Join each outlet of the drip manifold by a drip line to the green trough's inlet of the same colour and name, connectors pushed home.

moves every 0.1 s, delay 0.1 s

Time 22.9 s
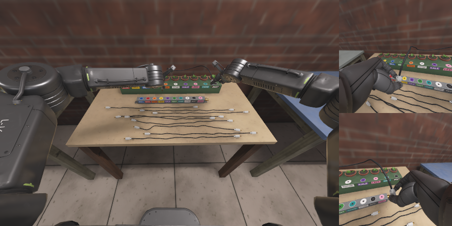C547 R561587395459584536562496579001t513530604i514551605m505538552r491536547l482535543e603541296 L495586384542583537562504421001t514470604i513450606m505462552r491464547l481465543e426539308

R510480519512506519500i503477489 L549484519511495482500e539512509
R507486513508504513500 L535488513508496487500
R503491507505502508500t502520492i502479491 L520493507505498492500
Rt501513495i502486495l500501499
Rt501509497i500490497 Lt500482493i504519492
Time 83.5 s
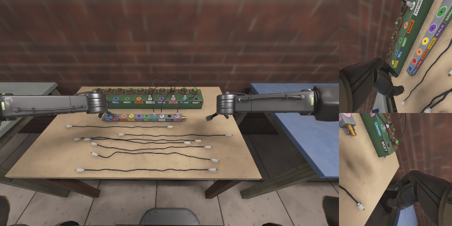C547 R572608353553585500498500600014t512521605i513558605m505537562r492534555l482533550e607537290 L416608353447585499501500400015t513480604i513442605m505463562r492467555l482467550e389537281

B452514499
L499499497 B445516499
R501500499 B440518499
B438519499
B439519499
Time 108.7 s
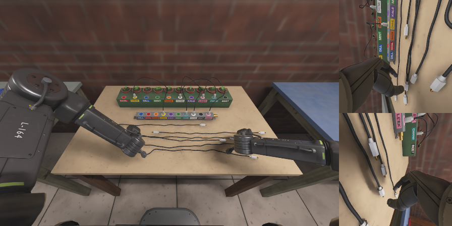C547 R604638333568573497505500600014t512520604i513558606m505536562r492534555l482533550e622561273 L449635337436575519471499404014t513479605i513441605m506463563r492466555l482467550e422542308

R499502499500500499500e496497508 L499505499500499497500
R498505499500500498500e493494514 L499510498499499495500
R499506499500500497500e490491519 L499513498498500493500
R500506499e490491518 L498513498498500493500
R500504499500501498500e493493513 L498511498499500494500
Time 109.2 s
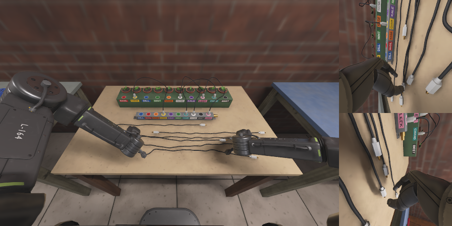C547 R603640333570572497505500600014t512520604i513558606m505536562r492534555l482533550e620560276 L449638337440578517471500404014t513479605i513441605m506463563r492466555l482467550e420544307

R500502499e495495509
hold
hold
L500500499
hold
hold
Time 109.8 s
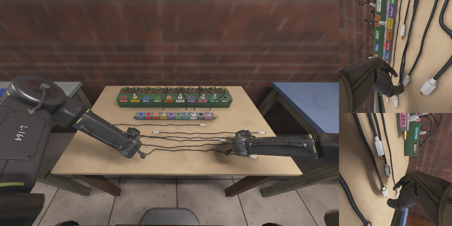C547 R604641333571571496505500600014t512520604i513558606m505536562r492534555l482533550e618558279 L449641337444581517471500404014t513479605i513441605m506463563r492466555l482467550e418546307

R499505499500499500500 L500505499
R498510499e497510502 L500511498
R498513499e497512502 L500514499e500514501
R499513499e497513501 L500513499e497516499
R499511499 L500511499e493517497
R500509499 L499509499e494515497
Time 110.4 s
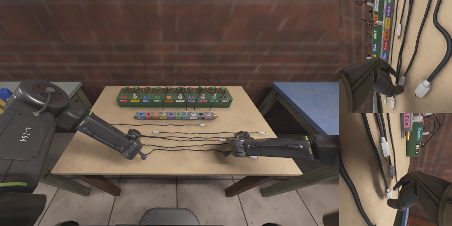C547 R603644333571571497505500600014t512520604i513558606m505536562r492534555l482533550e618561279 L449644337444581517471500404014t513479605i513441605m506463563r492466555l482467550e419549307

L499506499
hold
hold
hold
R500501499t500502500i499497500 L499501499t500497500i500501501e496504498
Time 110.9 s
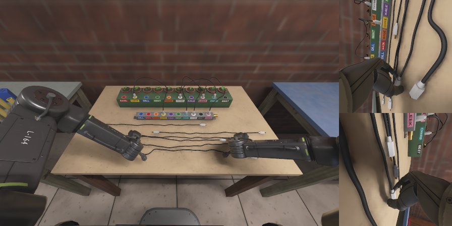C547 R603646333571571497505500600014t512520604i513558606m505536562r492534555l482533550e617562280 L449646337444581517471500404014t512479605i513441605m506463563r492466555l482467550e417553306

Rt500504500i500494500 Lt501494500i500503501e495507497
R500500499 Lt501494500i500505500
R499499499t500504500i501493499 L499500499t500495500i500507500e492506496
Rt500503500i501492499 Lt501494500i501508500e494504497
R499500499t500503500 Li501507500
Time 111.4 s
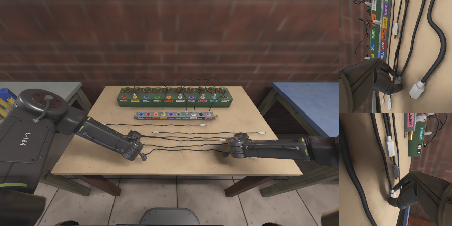C547 R603646333571571497505500600006t512525604i513552606m505536562r492534555l482533550e617562280 L449646337444581517471500404005t512473605i512446606m506463563r492466555l482467550e415555305

Rt500504500i501494500 L499501499t500494499i501509499
Rt501508498i501491497r500500499l500500499 L500501499499500500500t501491497i502513496m500500499r500500499
Rt502517494i503482492m500500498r500500497l500500498 Lt502482492i504521491m500500497r500500498l500500498
Rt503524489i505475487m500500497l501500498 Lt503475488i505528486r500500497
Rt503523490i505478489l501500498 Li505526487m500500497l501500498
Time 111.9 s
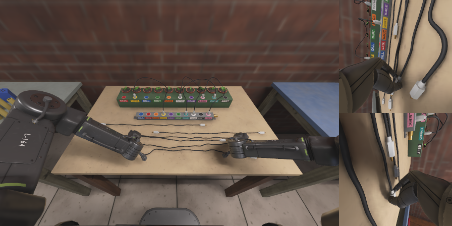C547 R603647333571571497505500600002t512527604i513549605m505537561r492534554l482533549e617563280 L449646337444581517471500404002t512471604i514449606m506463561r492467554l482467549e415555305

Rt503524490i505477489m500500497r500500498l501500498 Lt503475489m500500497r500500498l501500498
R500499499r500500498 Lr500500498
R499495499m500500497r500500498l500500498 L500496499i505525488m500500497r500500498l500500498
R497490499 L501491499
R492478501501501501500t502517494i503484493m500500497r500500498l500500498e497479509 L502480500500499499500t503478491i504521491m500500497r500500498l500500498
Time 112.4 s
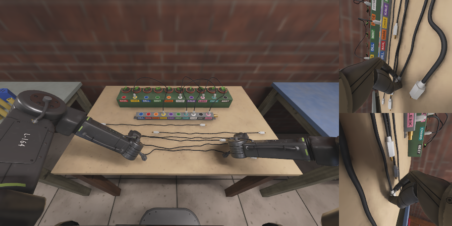C547 R603646333571571497505500600002t513528604i513548605m506537557r492534551l482533546e617562280 L449646337444581516471499404001t512471604i513450606m506463556r492467551l483467546e415555305

R487467503502502503500t501511497i502490497r500500498e493464516 L504469501501497498500t502485495i502514495r500500498
R477456509503505508500m500500498r500501498l500501498e489455521 L504460505502492495500t502488496i502512496m500500498r500499498l500499498
R467450514504508513500t501514495i502487495m500501498e486455518 L504455509502487491500m500499498
R456447521506512519500t501516494i502484493r500501499e485462517 L503454513502481487500
R447447526508514523500t502518493i503482492r500501499l500501499e484468516 L502454517503477484500r499499499l500499499e491476493
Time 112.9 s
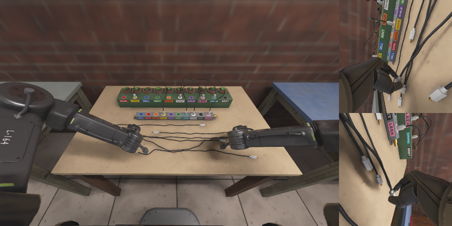C547 R595632336563577496510497599003t513527604i513549605m506537553r492535548l482534543e615550284 L451633339448584513480503402002t513471605i513450606m506462553r492466548l482466543e412548304

R441447529509516526500t502521492i504480491e483474516 L502455519504474482500e494475494
R439448531510516527500t501514495i502487495e481477517 L501455520504472481500e496474494
R438450531510516528500t501516494i502485494r499501499e476474519 L501456520504472481500e501471495
R436453531511515528500t502519493i503483493e472471520 L501456520504472480500t500487496r500499499l500499500e503466494
R434456532512513528500t502521491i504481491e469473520 L501457521506475479500e501467492
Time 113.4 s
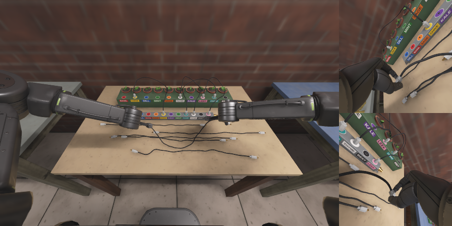C547 R571613348531595496533493594003t513527604i513548605m506538553r491536547l482535542e608539290 L452616346467595501518508402003t513471605i513450606m506462553r491465547l482465543e409538300

R432461533513511527500t502523490i504478489e469481520 L501459522508478477500e493476489
R431465533514509527500t503524490i505477489e470490520 L501462523510483475500e484488485
R430468533515508527500e470498520 L501464525513486473500t501485495i502513496r500499500e478497484
R429470533516507527500e469503521 L500466525515489472500t502483493i503516494e474507482
R429471534516507527500e467506521 L500467526516491471500t502481493i503518493
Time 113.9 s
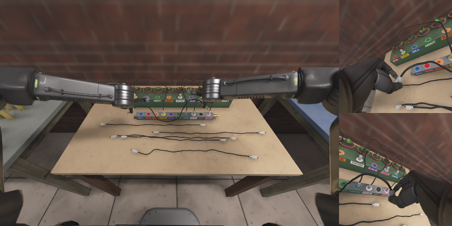C547 R543598362495599512549492587002t513528604i513548605m506538553r491536547l482535542e597531298 L454601356499600508546508412003t513471605i513450606m506462553r492464547l482465543e406529296

R430472534516507527500e465508521 L500468525517492470500t502479491i504521491
R430472534516507527500e462511521 L501469526517492470500t502477490i504523490
R430472534516507527500e459512520 L501469525517492470500t503475488i505525488
R430473533516507526500e456515519 L502470525517492471500
R434475531515507525500e457520517 L502472524516492473500
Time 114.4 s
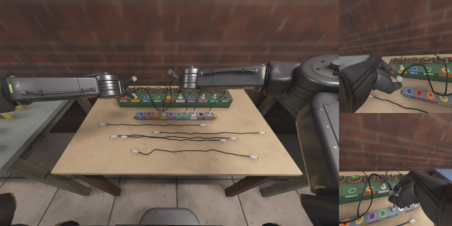C547 R514587377463587533560495580002t513528604i513548605m506538553r491536547l482535542e583534306 L456588367535588532559506419001t513470604i513450606m506462553r492464547l482465543e396533289

R441478527514506522500 L502475521514493476500
R455483521511505518500 L502480516511495481500
R470488514508504512500 L502486510508496486500
R484493508506502507500 L502491505t502479491i504522490
Lt501486495i503515494
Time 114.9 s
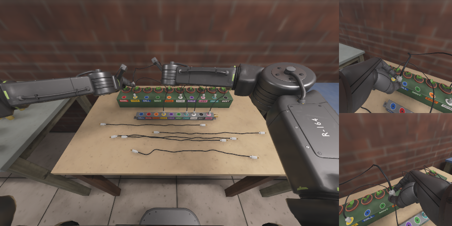C547 R494579386446569548567500574002t514528604i513548605m506538553r491536547l482535542e568540311 L457580375554568548566500425001t513470604i513450606m506462553r492464547l482465543e393538286

Rt500517493i503484493 Lt500489497i502512496
R501499499501500501500t500511497i502490497 Lt500488496
R501499499
Ri502490496
hold
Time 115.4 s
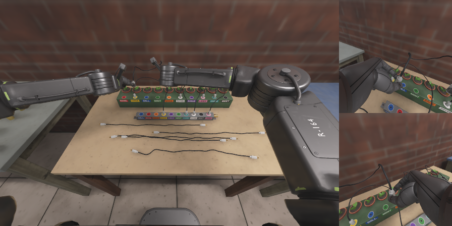C547 R492578387445567550567500574003t513527604i514549606m506538553r491536547l482535542e566541312 L457579376555567550567500426002t513471604i514449606m506462553r492464547l482465543e393538286

hold
R502499499 L502499499
R503499498 L503499499
hold
hold
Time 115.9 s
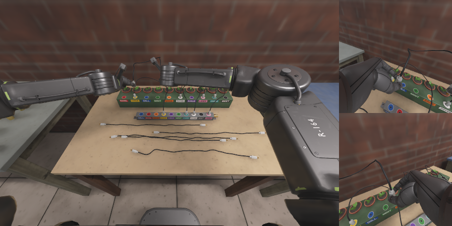C547 R493578387445567550567500574003t513527605i514549605m506538553r491536547l482535542e566541312 L457579376555567550567500426002t513471604i514449606m506462553r492464547l482465543e393538287

R502499499
L501499498
hold
hold
hold
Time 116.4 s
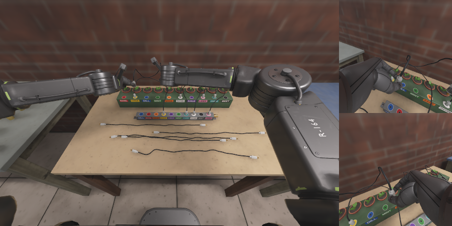C547 R493578387445567550567500574003t513527605i514549605m506538553r491536547l482535542e567541312 L457579375555567550567500426002t513471604i514449606m506462553r492464547l482465543e393538287

B502504500
B507514500
B513528500
B519540500
B522547500
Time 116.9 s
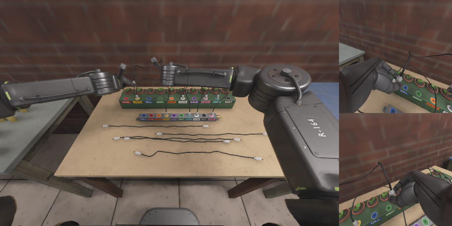C547 R492578388444566550567500574003t513527604i514549605m506538553r491536547l482535542e566541312 L457578376555567550567501426002t513471604i514449606m506462553r492464547l482465543e393539287

B522547501
B519540501
L505496496 B514528500
B507513499
hold
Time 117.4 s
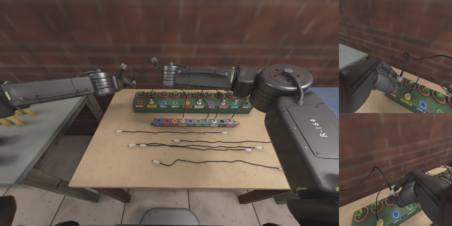C547 R494579387445567550567500574003t513527605i514549605m506538553r491536547l482535542e570541310 L459579375556567550567500426002t513471604i514449606m506462553r492464547l482465543e396538286

hold
hold
hold
hold
Lt502487496
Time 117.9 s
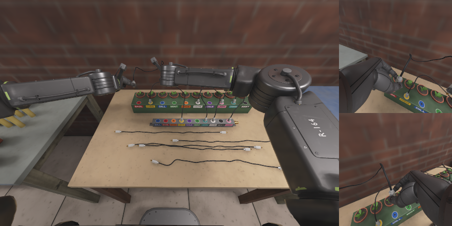C547 R493578387445567550567500574003t513527605i514549605m506538553r491536547l482535542e567541312 L457579376555567550567500426002t513471604i514449606m506462553r492464547l482465543e393538287

hold
hold
hold
hold
hold
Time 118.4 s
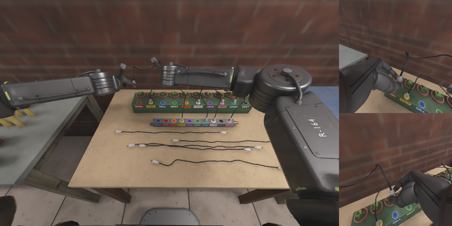C547 R493578387445567550567500574003t513527605i514549605m506538553r491536547l482535542e567541312 L457579375555567550567500426002t514471605i514449606m506462553r492464547l482465543e393538287

hold
hold
hold
Lt499487496
R501500499 L501500499
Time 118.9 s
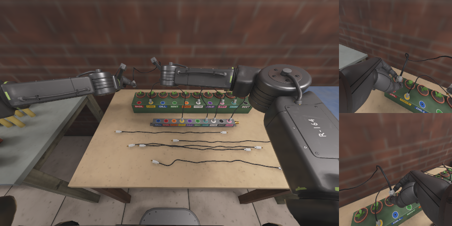C547 R493578387445567550567500574003t513527605i514549605m506538553r491536547l482535542e567541312 L457579375555567550567500426002t514471605i514449606m506462553r492464547l482465543e393538287

R500505501 L505505498501502500500
R500511503500499500500 L510513496501504500500
R500523507501498500500 L519527493502508499500
R500535510501496501500 L527540491503511499500
R500543513501496501500e492527502 L533549489504514498500e507529511
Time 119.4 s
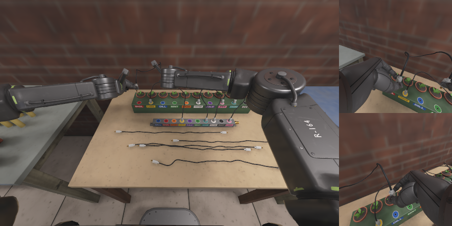C547 R492583389444567549566500575003t513527605i514549605m506538553r491536547l482535542e566543312 L461584375558566548563501422002t513471605i513449606m506462553r492464547l482465543e393541288

R500548514501495501500t500513495e489528502 L536554488504516498500e510532513
R500548514501495501500t500516494i502487495e489531501 L537556487504516498500t500487495i502513495
R499547514501496501500t500518493i502484494e488538499 L538557486504516498500t500484494i502516494e513545510
R500545511501497501500t501519492i503481492e488539498 L536556486504516498500t501481492i503518492e514554506
R500542507t502521491i504478491 L533555488504515499500t501479491i504520491e513557501
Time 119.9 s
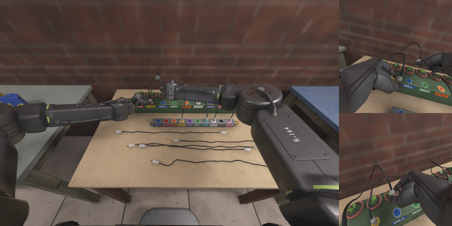C547 R492601395441566546561500579002t513529604i513550605m506538553r491536547l482535542e563554312 L475605370569562538546504411002t513471605i513450606m506462553r492464547l482465543e397554292

R501538503501499500500t502523490i505476489 L524552490503511499500t501477490i504523490e513555497
R501534500t502521491i505478490 L516549493t502475488i505525488e513551494
R501528499t501514495i503485494e492525495 L508543496
R500523498t500510496i502489496e494524494 L503536497501501500500
R502517498 L501526498t501481492i504520492e507526493
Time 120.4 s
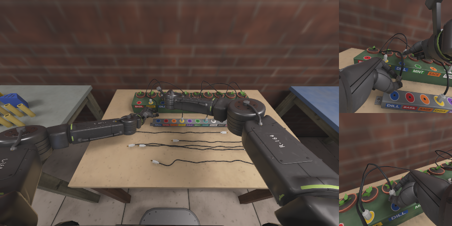C547 R491617397440565546560499580002t513528604i514549606m506538553r491536547l482535542e559568311 L483627367573560531534506406001t514470604i513450606m506462553r492464547l482465543e402576290

R501511498 L500518499t499488496i502513496e505521493
R501506499 L501510499t499489496i502512496
Li502513496
hold
hold
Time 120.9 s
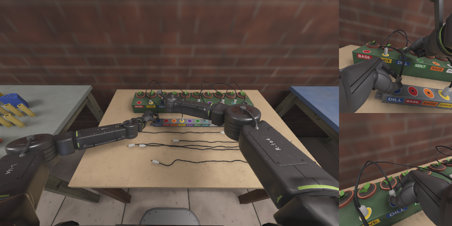C547 R491620397440565546560499580003t513528604i513549605m506538553r491536547l482535542e558571310 L483632367574560531534507406002t513470604i513449606m506462553r492464547l482465543e404582289

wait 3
L500499499
R500498498
hold
L500499499
R501499499
hold
hold
R501501499 L502499498
R501502500 L503500498
hold
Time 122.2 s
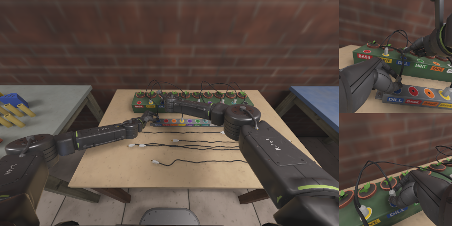C547 R491620397440565546560499580003t513528604i513549605m506538553r491536547l482535542e558571310 L483632367573560531534507406002t513470604i513449606m506462553r492464547l482465543e403582288

R501501499
R501502499 L501502499
R501503498 L501503499
R501504498 L500504499
R501504497 L500504499
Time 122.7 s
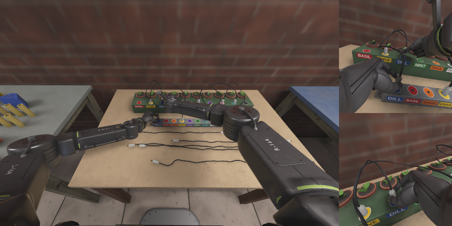C547 R491621397440565546560499580003t513528604i513549605m506538553r491536547l482535542e558572310 L484632367573560531534507406002t513470604i513449606m506462553r492464547l482465543e404582288

L500503498
R501502498
Rt501512496i502488496 Lt500487496i503514495
R500501499t501515495i502486494 Lt500485494i503517493
Rt501517494i503483493 Lt500482493i503519492
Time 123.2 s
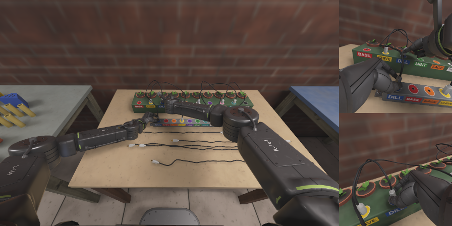C547 R491622397440565546560499580003t513528604i513549605m506538553r491536547l482535542e557572310 L483633367573560531534507406002t513470604i513449606m506462553r492464547l482465543e404583288

Rt501519493i503481492 Lt501479491i503521491
Rt502521491i504479490 Lt501477490i504522490
Rt501519493i500481492 Lt502475488i505524488
Rt501517494i499484493
Rt501515495i499486494 Lt502476490i504524489
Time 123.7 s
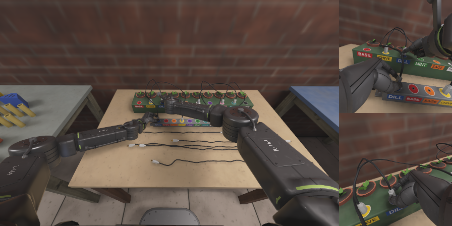C547 R491622397440565546560499580002t513528604i517548605m506538553r491536547l482535542e557572310 L483633367574560531534507406001t513470604i514450606m506462553r492464547l482465543e404583288

R501500499t502516494i498485494 L500501500t503470485i506530484
R501502499t503520492i501481491 L500502501t503470484i506530483
R501505498t503523490i502478489 L500504501i506531483
R500509498t503526488i504475487 L501507500t503470484
R499511498t504529486i506473486 L501508500
